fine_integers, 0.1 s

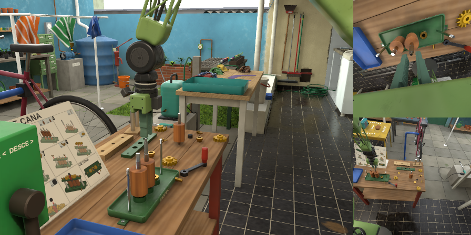R 736 151 197, 2 0 -100, 13 -99 0, 19. Base. Camera 252 892 524, 44 -85 -29, -89 -46 0
73571,15072,19713,-31315,-2109,-253,1852,0,0,0

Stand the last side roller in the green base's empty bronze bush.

74004,13154,22860,-31333,-1765,-169,1852,-2,18,0
